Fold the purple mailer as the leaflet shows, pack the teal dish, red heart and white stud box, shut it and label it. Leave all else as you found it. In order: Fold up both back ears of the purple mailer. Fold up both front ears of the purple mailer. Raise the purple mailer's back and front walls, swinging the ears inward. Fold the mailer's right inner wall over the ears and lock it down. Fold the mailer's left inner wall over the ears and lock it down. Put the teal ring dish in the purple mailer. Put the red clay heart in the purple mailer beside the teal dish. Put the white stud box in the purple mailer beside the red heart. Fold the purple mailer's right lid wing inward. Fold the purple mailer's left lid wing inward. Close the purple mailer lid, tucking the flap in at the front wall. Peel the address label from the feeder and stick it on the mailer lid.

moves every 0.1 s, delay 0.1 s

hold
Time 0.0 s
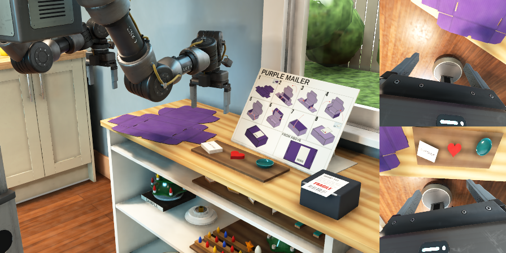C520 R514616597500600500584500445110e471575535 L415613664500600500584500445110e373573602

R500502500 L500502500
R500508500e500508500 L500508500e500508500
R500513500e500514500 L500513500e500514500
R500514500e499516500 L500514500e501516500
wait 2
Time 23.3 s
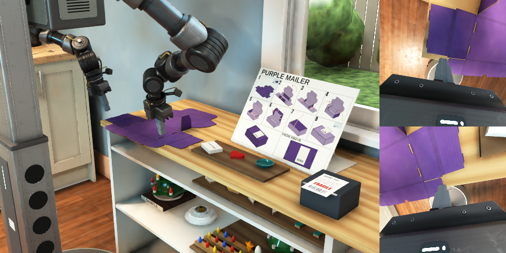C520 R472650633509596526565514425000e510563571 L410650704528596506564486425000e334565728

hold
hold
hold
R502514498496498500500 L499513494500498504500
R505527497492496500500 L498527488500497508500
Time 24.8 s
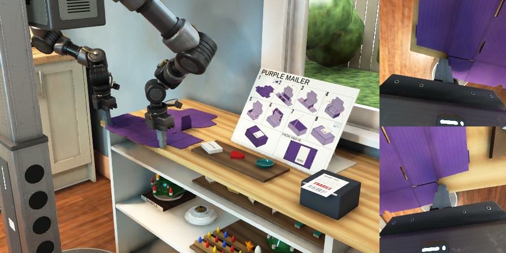C520 R472663634509599507570498428000e503567585 L411663697508599510570502428000e350575719

R491480510 L509479491
R490473511 L511473489
R497482504 L504482496
R506499495 L495499505
R510515490 L490516509
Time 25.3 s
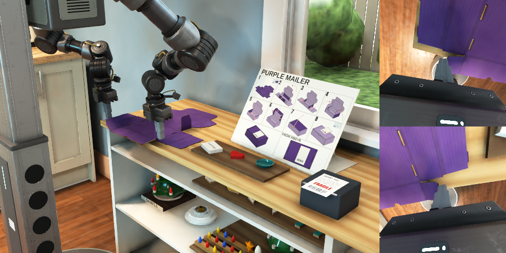C520 R471656636509599508570499428000e504566587 L412656696508599510570502428000e353575719

R507521493e500502490 L493521506
R498517501 L500517498
R493508507 L507507493500500499500
R491495508502500499500 L509495491501500498500
R492484508503500497500 L508485492502500497500
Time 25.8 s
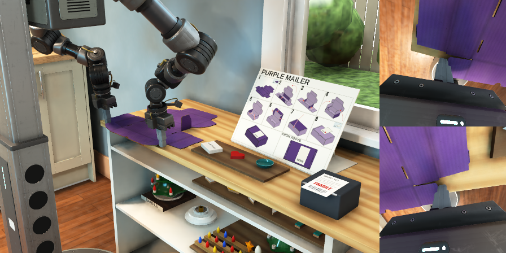C520 R472662634509599508570499428000e503567584 L411662697508599509570501428000e349575718

R489477512505500496500 L511478489503500495500e503500500
R486475515507500496500 L514476486504501493500
R481478520508500499500 L519478482502501492500
R477483523509500502500 L522483478499500491500
R476491523510500506500e500501500 L523490476494500490500
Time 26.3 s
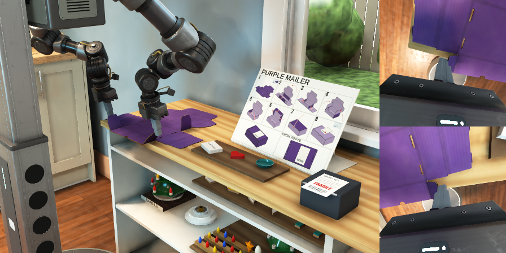C520 R467652640514598516570502428000e503567586 L417652691517597515570498428000e350576718

R479495520511501509500e505499491 L521495479491500489500
R481502518511501510500e505500488 L520501481490500489500
R480507518510500510500 L519506481490500490500
R483513516509499509500 L516512484491500491500
R487516513508500508500 L513517488492500491500
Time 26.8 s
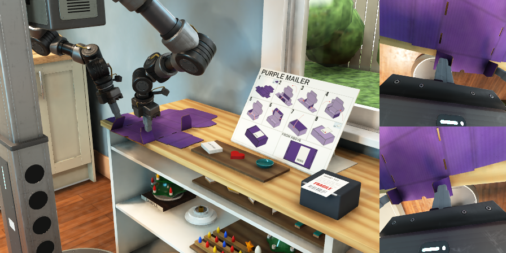C520 R457652650502595532568522430000e503568584 L426652681532595501568477430000e348577717

R492518509507500506500 L510519491494500493500e495502496
R494518506506500505500 L506518494496500495500
R496515504 L504514497498500497500
R498510502 L502510498
R499505501 L501505499
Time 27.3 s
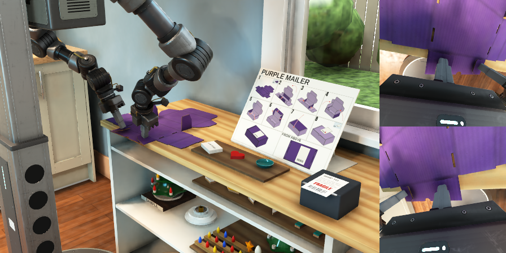C520 R454660654494591540566534433000e500571581 L430660678540591493566466433000e346578715

L500503499
R499503500
R499502500 L500501499
R501493499 L498492501
R504480497e511491498 L496480502
R512463497501501497500e519484496 L494464498503499499500
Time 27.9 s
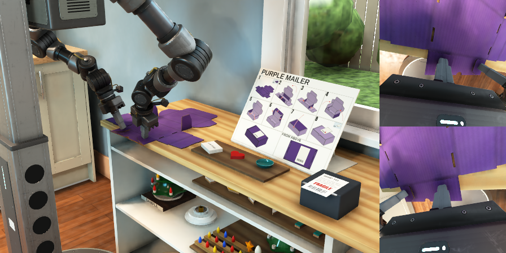C520 R454660653494591541566534433000e500571580 L430660678540591493566466433000e346578714

R520453500501502494513e522479499 L493455490506498498500
R528454509498502493500e518477514 L496464471508499500500
R534460521494501493522e512475532 L503480456507499502500
R539474532491500493500e505475546 L514496447506500504500e534523469
R543488537488499493510e499476551 L522506448504500503500
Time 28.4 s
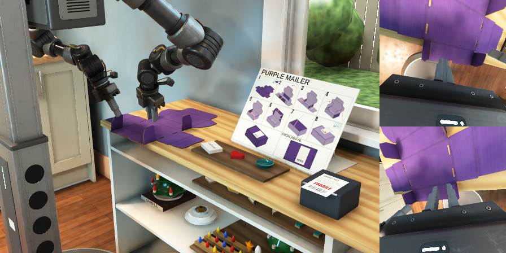C520 R463641656502592539567528431024e508562584 L428644669541591502566471431000e345579713

R545501538487499493500e492479551 L528512449503500502500
R545508538487500494510e487482548 L529515451503499502500
R543514536489500494500e481485546 L531516452
R540516533490500494500 L529516456502500501500
R526511521493500495500 L520510471
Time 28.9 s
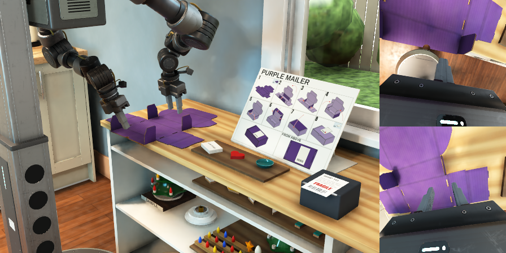C520 R485641673511597520569507428044e505552607 L440650644537592508568478430000e368587697

R511505509 L509504487
L501500498500500500500
R500500500
hold
L500500500
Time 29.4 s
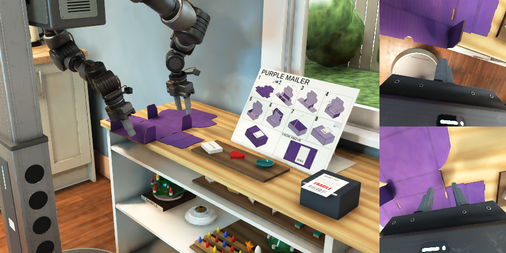C520 R492644678515598514569500428044e500550615 L445652637537592509568479430000e376587691

hold
hold
R501516503496499504494 L507505501501500501500
R503532505492499508490 L514509502501499502500
R504536506491499509500 L518511502502499502500
